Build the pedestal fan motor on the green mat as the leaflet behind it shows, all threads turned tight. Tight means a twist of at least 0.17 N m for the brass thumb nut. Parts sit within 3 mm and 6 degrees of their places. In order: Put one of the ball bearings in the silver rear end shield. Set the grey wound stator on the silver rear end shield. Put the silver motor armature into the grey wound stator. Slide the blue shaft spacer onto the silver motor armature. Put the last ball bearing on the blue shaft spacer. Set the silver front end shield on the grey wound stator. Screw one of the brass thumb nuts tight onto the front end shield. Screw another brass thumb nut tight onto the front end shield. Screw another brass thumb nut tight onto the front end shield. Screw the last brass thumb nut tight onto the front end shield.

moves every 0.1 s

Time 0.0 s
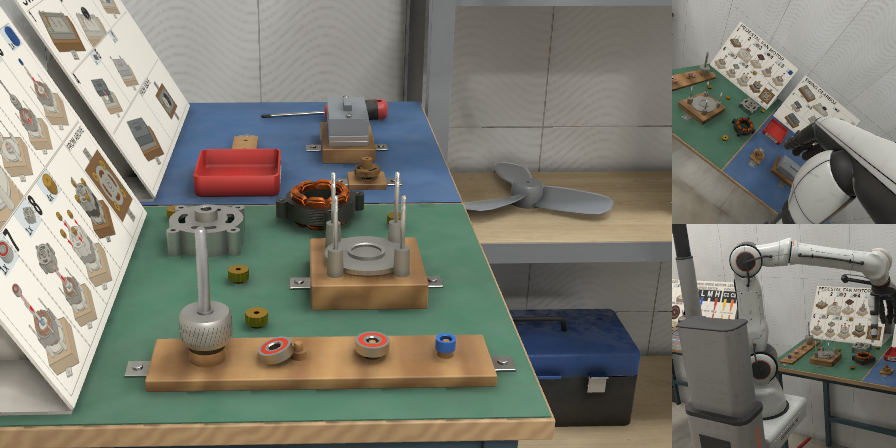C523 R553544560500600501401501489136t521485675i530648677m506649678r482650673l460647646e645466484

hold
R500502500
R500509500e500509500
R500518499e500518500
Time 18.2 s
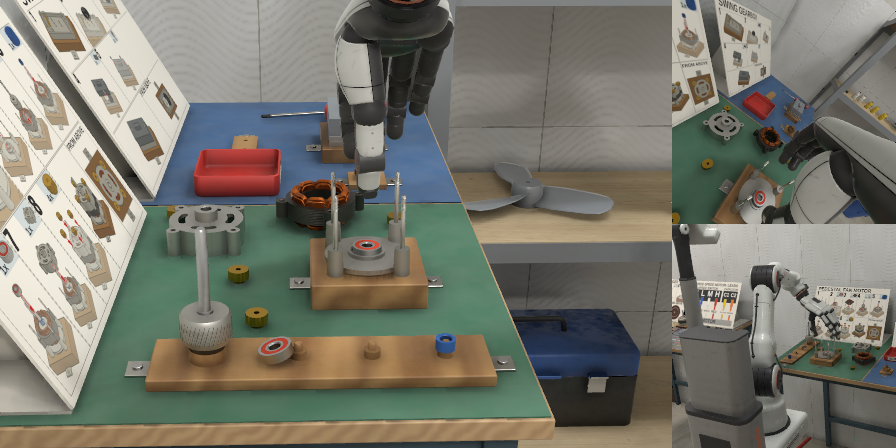C523 R505577474500600506492494600069t521521677i530611678m506611678r482652672l460648645e608491473

Rt500485500i500515500m500515500r500499500
Rt500492500
Rl499502499
hold
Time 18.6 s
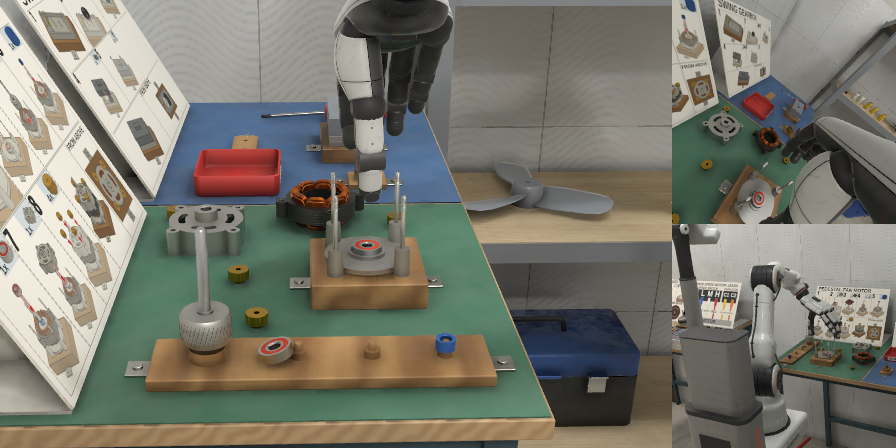C523 R505576474500600506493494600104t521504677i530629678m506629678r482650672l461645647e608491473

hold
Rt500498500i501503501m500501501r500498501
Rt500492500i502509501m501507501r500469501l501489505
Rt500486499i503511500m502513500r502425479l505450508
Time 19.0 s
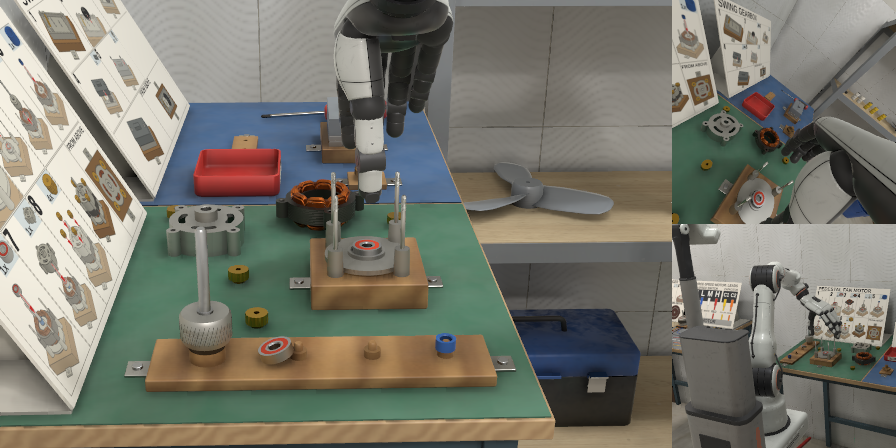C523 R505576474500600506493494600110t521501677i531634679m506631679r482641674l460644647e608491473

Rt500485499i503510500m503517500r503416443l510415480
Rt500489498i502511498m502513499r503446424l508426443
Rr501482447l505464434
Rr501498478l501494464
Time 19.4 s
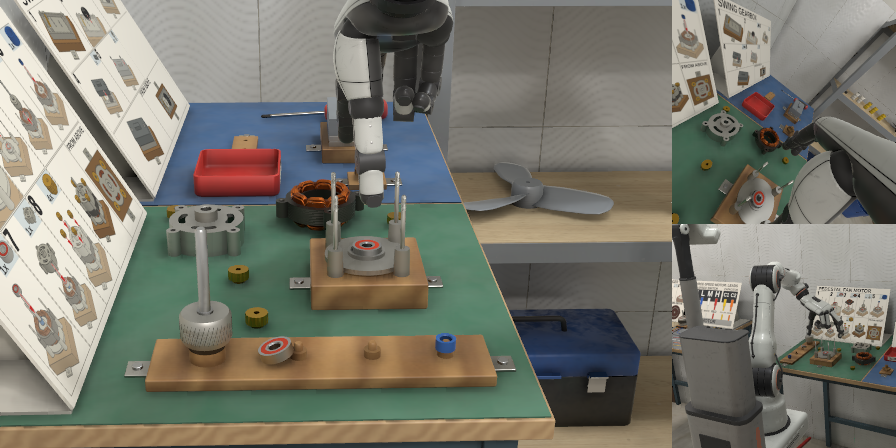C523 R505576474500600506493494600136t521486675i533646678m509648678r485557606l470555610e608491473

Rr501501495l501500490
Rr501501498l501500497
hold
Rr500500499
Rl500501498
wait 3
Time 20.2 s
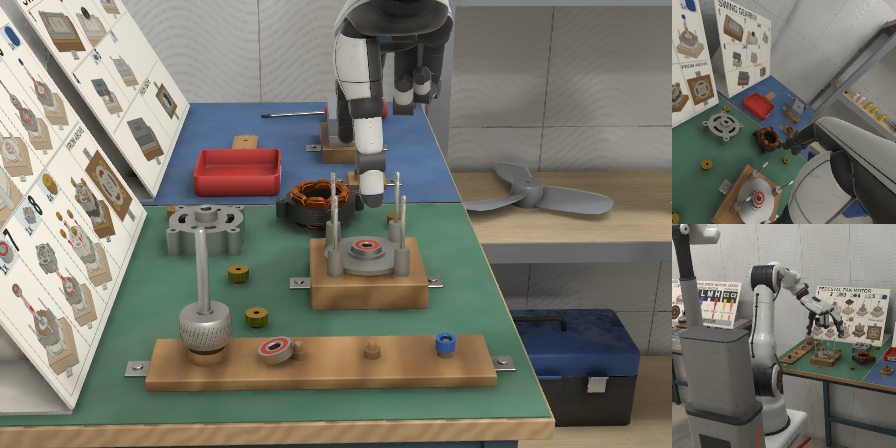C523 R505576474500600506493494600136t521484675i533646678m509649678r486557594l470556585e608491473

R498499512499493500500t500505501i500499500m500498500
R494499524499485500500t500512502i500494500m500493500
R494499529499483500500t500517501i500490500m500487500
R494499528499483500500t500514500m500487500
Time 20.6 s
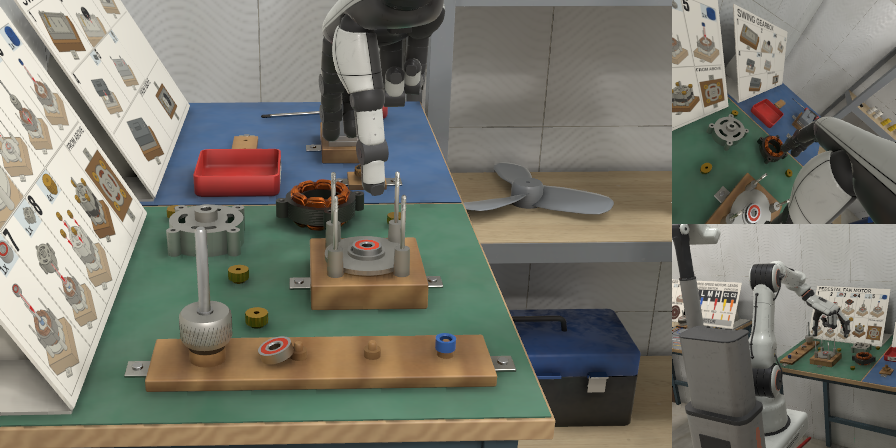C523 R503577482500600505475495597122t521496677i533638679m509641678r486557594l470556585e613488477

R494500528499482500500t500504500i500491499m500488500
R494499528499482501500t500502500i500497499m500495500
R494499528500483501500i500496500m500496500
R494499528500483501500t500506500i500501500m500499500l501500499
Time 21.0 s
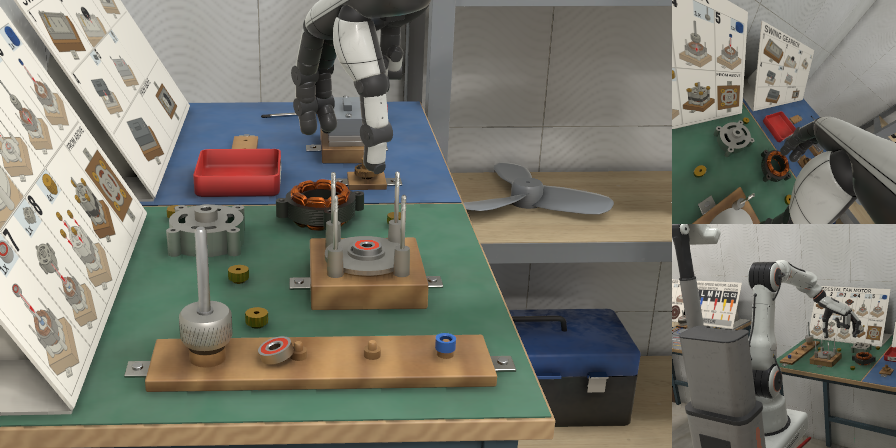C523 R500577494500600503450497587107t521503677i533631678m509631678r486557594l470556585e620486482

R493500528499483501500t500508501i500498501m500497501r500500497l501500497
R493499529499483501500t500500501i500498500m500499500r499500500l500500499
R494500528499483500500t500497500r500500501l500500501
R493500528499482501500r500500502
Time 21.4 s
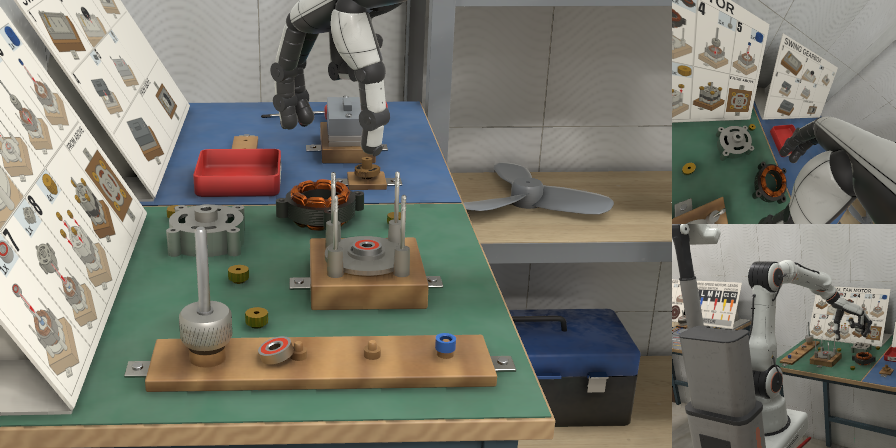C523 R497578505501600502429500571102t521505677i533629678m509629678r486557593l470556584e623485486

R493502528499482501500
R494507526499484501500
R495517521500488501500
R497524515500492501500
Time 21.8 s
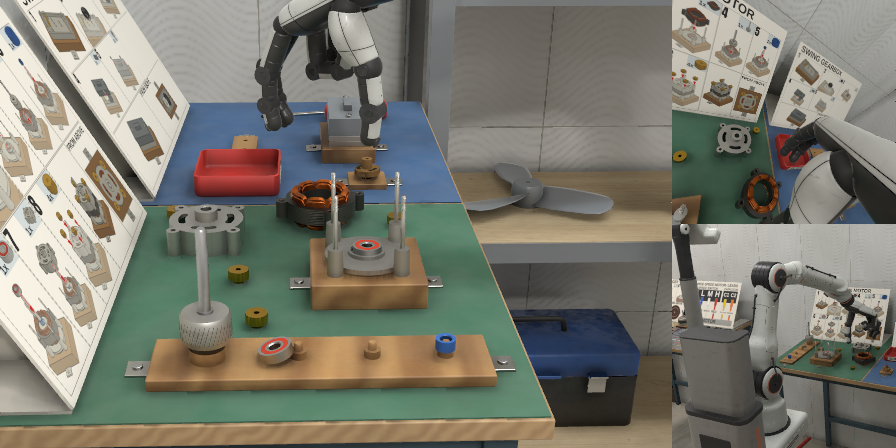C523 R494582516501600501415501552103t521504677i533629678m509629678r486557594l470556585e622485489

R499518508500496501500
hold
R502499500
R502499500500500501500
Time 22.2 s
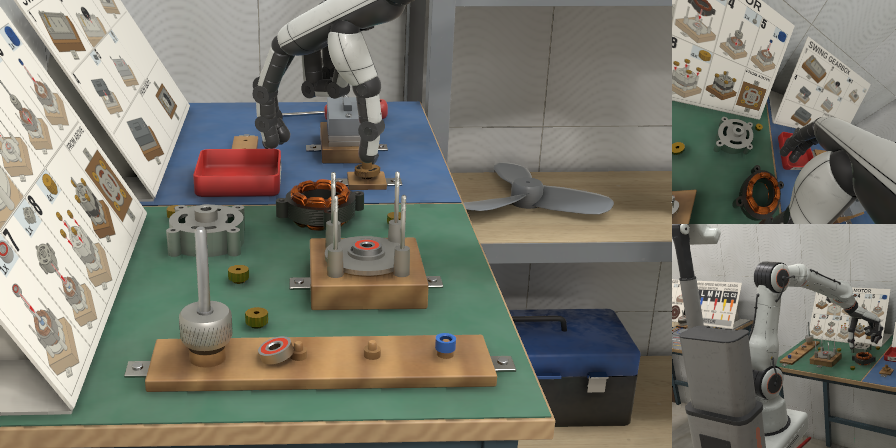C523 R494586518501600501413500549103t521504677i533629678m509629678r486557594l470556585e621485490

hold
hold
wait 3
R500500499
hold
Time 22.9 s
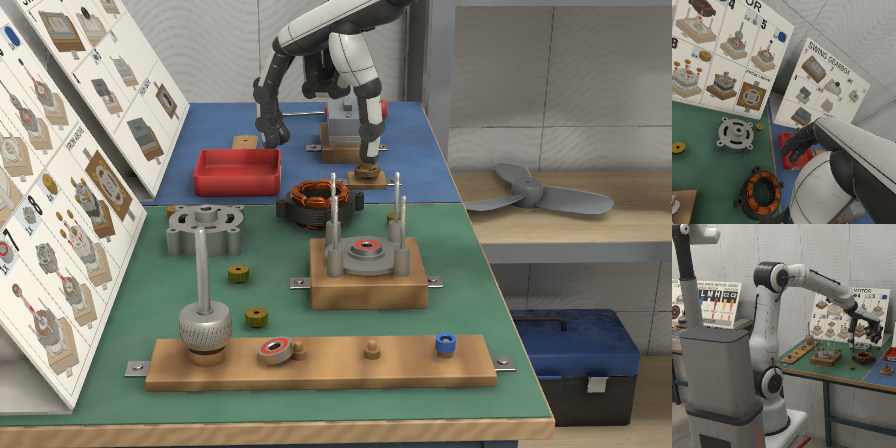C523 R494587517500600501413500549103t521504677i533629678m509629678r486557594l470556585e621485490

hold
hold
R501513500
R501528500
R501531500
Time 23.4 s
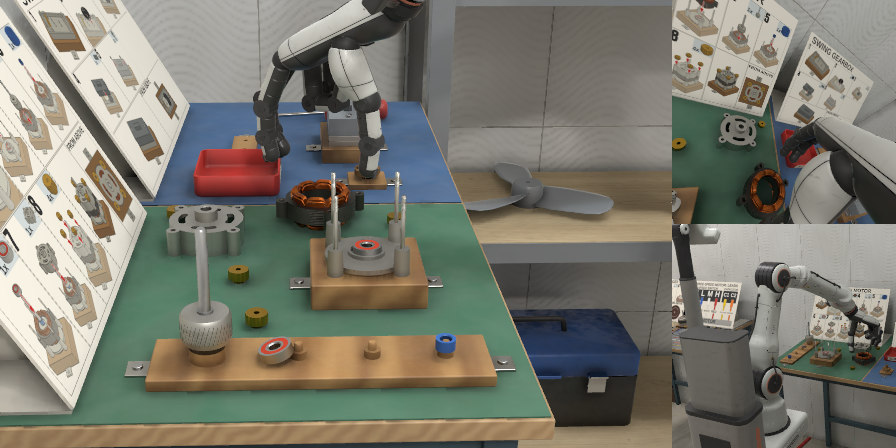C523 R494593517501600500413500549103t521504677i533629678m509629678r486557594l470556585e619486490

R502525500
R502521500
R501519500
R500511500
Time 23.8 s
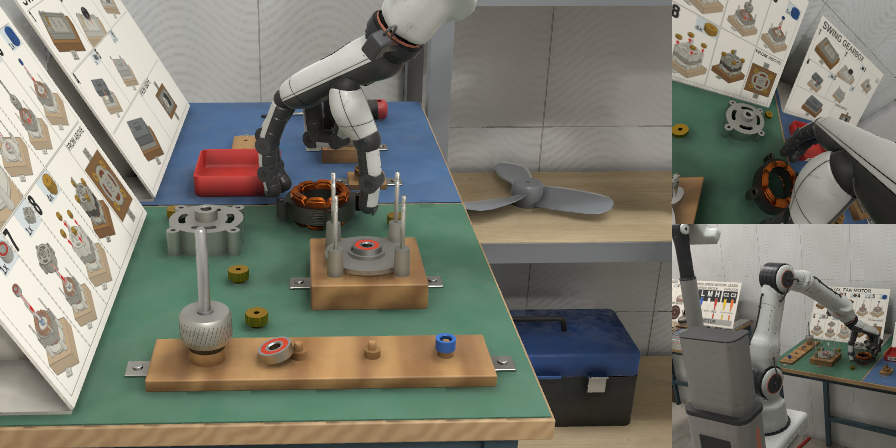C523 R494603517501600500413500549103t521504677i533629678m509629678r486557594l470556585e614487491

R501503500
hold
hold
Rt500502500i500497500m500497500
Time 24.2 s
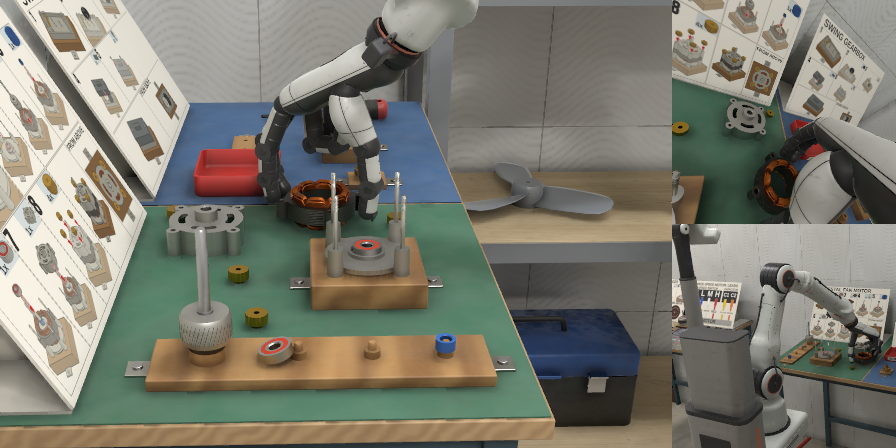C523 R494604517500600500413500549103t521504677i533628678m509629678r486557594l470556585e614488491

Rt500504500i500495500m500495500
Rt500504500i500495500m500495500
Rt500504500i500495500m500495500
Rt500504500i500495500m500495500
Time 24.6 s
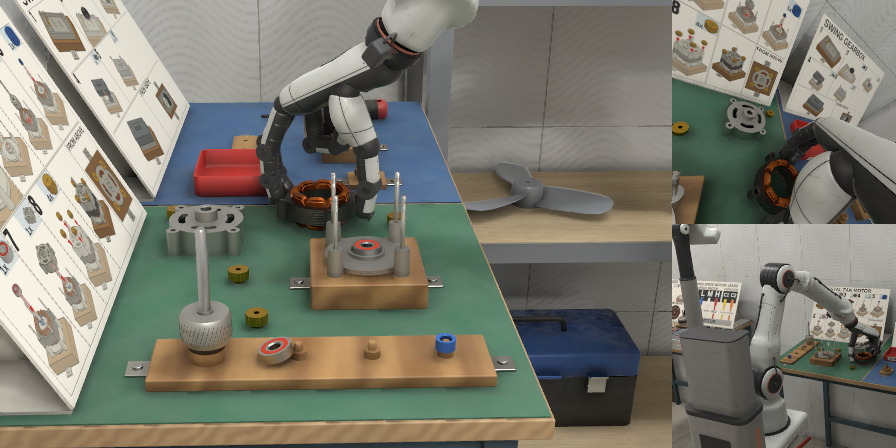C523 R494604517500600500413500549092t521508677i533622678m509623678r486557594l470556585e614488491

Rt500504500i500495500m500495500
Rt500504500i500495500m500495500
Rt500504500i500495500m500495500
Rt500504500i500495500m500495500
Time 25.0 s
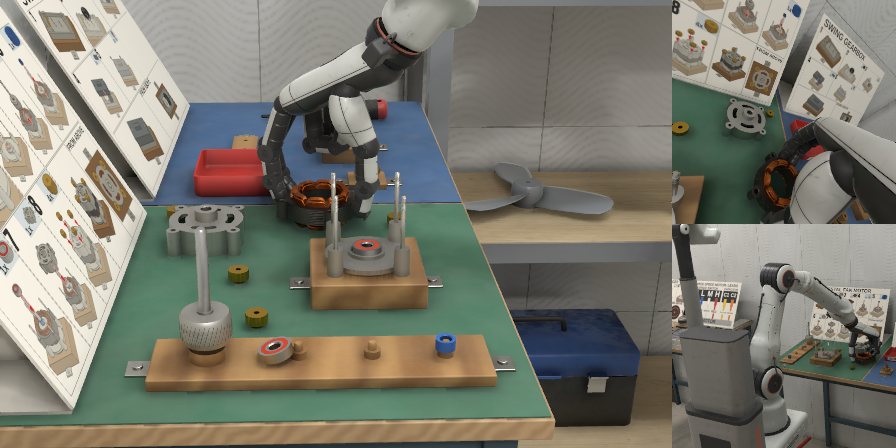C523 R494604517500600500413500549082t521513677i533616678m508617678r486557594l470556585e614488491

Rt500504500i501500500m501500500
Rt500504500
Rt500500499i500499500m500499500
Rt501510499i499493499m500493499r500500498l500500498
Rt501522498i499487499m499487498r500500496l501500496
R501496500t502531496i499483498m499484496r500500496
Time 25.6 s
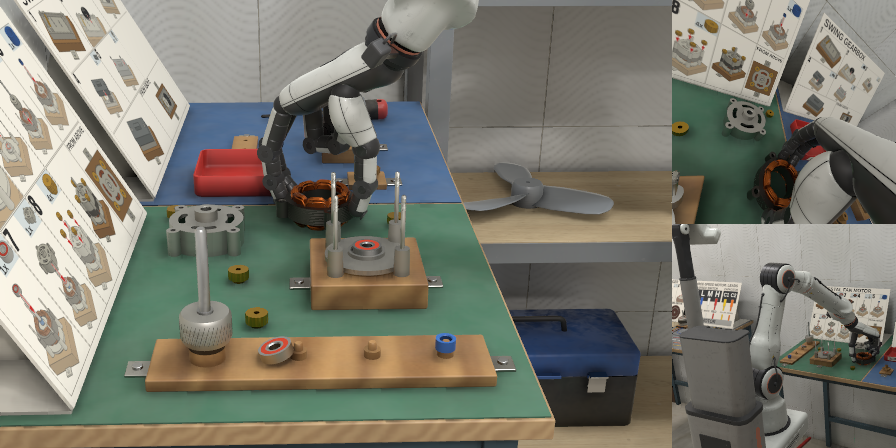C523 R494604517500600500413500549077t522517676i534615678m509615678r486557592l470556583e614488491

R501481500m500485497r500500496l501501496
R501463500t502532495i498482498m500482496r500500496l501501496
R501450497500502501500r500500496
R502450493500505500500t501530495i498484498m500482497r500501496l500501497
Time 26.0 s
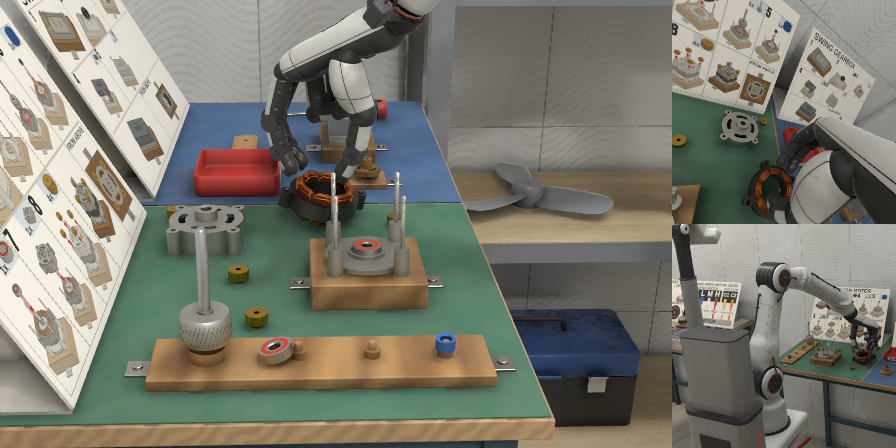C523 R494591517500600500413500550034t523544673i532599676m509600674r486557587l470557578e620486490

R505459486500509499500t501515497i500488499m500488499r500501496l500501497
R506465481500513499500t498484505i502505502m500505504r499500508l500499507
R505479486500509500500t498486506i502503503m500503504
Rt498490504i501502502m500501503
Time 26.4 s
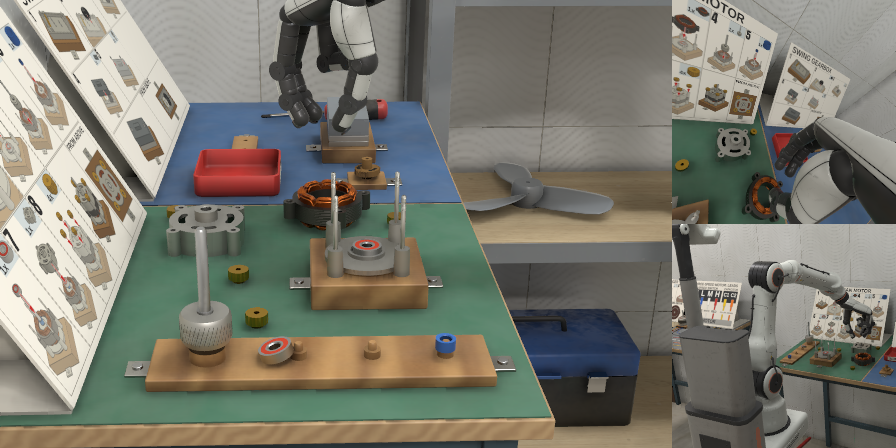C523 R496576511499600501421499562036t522540676i534598678m509598677r486557591l470556583e625484487

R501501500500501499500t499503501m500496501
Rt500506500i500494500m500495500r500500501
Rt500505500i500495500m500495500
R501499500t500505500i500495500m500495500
